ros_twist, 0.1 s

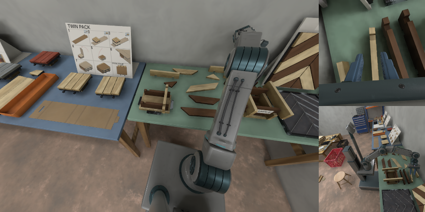R 686 -220 882, -4 -54 -84, -100 9 -1, 32. Base. Camera -7 168 1320, 54 14 -83, 25 -97 0

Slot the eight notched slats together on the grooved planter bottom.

twist: {linear: {x: -0.004, y: -0.002, z: -0.021}, angular: {x: 0.00, y: 0.00, z: 0.00}}
gripper: {position: 0.032}
cmd_vel: {linear: {x: 0.000, y: 0.000}, angular: {z: 0.00}}
